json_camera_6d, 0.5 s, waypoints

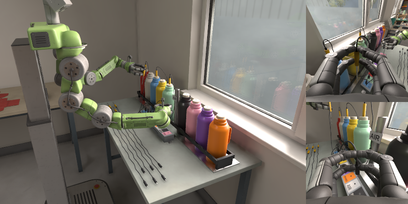R 68 34 1438, 9 -24 97, 100 -1 -10, 0, tips 19 -6 129, 18 4 130, -18 10 128, -18 -10 128. L -75 -227 1681, 87 36 -35, -48 41 -78, 2, tips 18 7 146, 18 -10 146, -18 -13 147, -18 12 146. Base. Camera 791, -1 -92 -39
{"right": {"position": [0.068, 0.034, 1.438], "rotation": [-0.034, -0.971, -0.238, 0.995, -0.011, -0.099], "gripper": 0.000, "thumb": [0.019, -0.006, 0.129], "index": [0.018, 0.004, 0.130], "middle": [-0.018, 0.010, 0.128], "ring": [-0.018, -0.010, 0.128]}, "left": {"position": [-0.075, -0.227, 1.681], "rotation": [0.133, -0.840, -0.526, -0.481, 0.410, -0.775], "gripper": 0.002, "thumb": [0.018, 0.007, 0.146], "index": [0.018, -0.010, 0.146], "middle": [-0.018, -0.013, 0.147], "ring": [-0.018, 0.012, 0.146]}, "base": [0.000, 0.000, 0.000]}

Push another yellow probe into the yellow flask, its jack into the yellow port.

{"right": {"position": [0.071, 0.001, 1.449], "rotation": [-0.011, -0.918, -0.396, 0.990, 0.044, -0.131], "gripper": 0.000, "thumb": [0.018, 0.014, 0.113], "index": [0.018, -0.026, 0.102], "middle": [-0.018, -0.019, 0.105], "ring": [-0.018, 0.019, 0.105]}, "left": {"position": [0.004, -0.279, 1.641], "rotation": [-0.012, -0.911, -0.411, -0.235, 0.402, -0.885], "gripper": 0.001, "thumb": [0.018, 0.001, 0.143], "index": [0.018, -0.001, 0.142], "middle": [-0.018, -0.002, 0.143], "ring": [-0.018, 0.002, 0.143]}, "base": [-0.001, 0.000, 0.000]}
